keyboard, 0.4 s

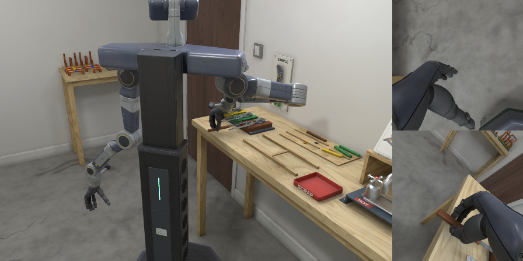R 103 717 1626, 1 100 1, -51 0 86, 12, tips 15 34 124, 23 61 125, 6 60 125, -10 43 56, -22 42 50. L -504 1116 1507, 42 88 -22, 79 -48 -39, 96, tips 15 12 123, 21 -106 124, 4 -106 125, -13 -107 122, -28 -104 102. Base. Camera 1612, 0 41 91, 100 0 0

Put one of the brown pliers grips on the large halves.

R> d45 w23 x12
